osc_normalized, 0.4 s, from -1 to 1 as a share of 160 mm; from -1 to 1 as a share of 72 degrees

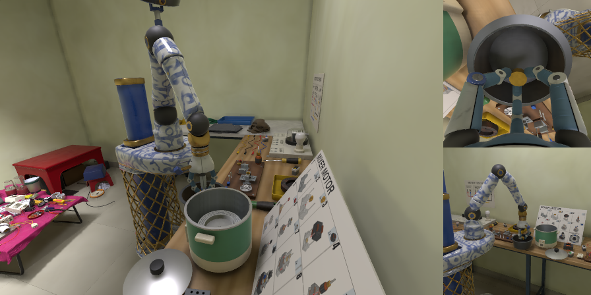R 390 -174 80, 0 0 -100, -64 77 0, 26, tips 0 -20 146, 19 11 146, -18 10 146. Base. Camera 787 -667 467, -50 80 -33, 85 52 -5

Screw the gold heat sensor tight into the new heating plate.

[0.225, -0.200, 0.491, 0.000, 0.002, 0.003, 0.85, 0.000, 0.000, 0.000, 0.008, 0.004, 0.005, 0.000, 0.000, 0.000, 0.000, 0.000, 0.000]
